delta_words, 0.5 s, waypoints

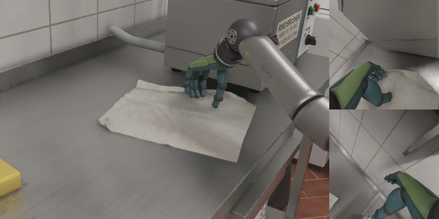R -26 75 1244, 0 100 0, -97 0 26, 96, tips 15 -12 123, 21 106 124, 4 106 125, -13 107 122, -28 104 102. L 137 437 1035, -3 100 4, 52 5 -86, 44, tips 15 -17 124, 21 -76 126, 4 -76 125, -12 -76 122, -28 -79 110. Camera 1313, 3 42 91, 100 -7 0

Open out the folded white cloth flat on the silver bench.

R right 0 L left 3 down 2 away 6 tipaway 0 open 19t501512500i500493500m500493500r500493500l500493500
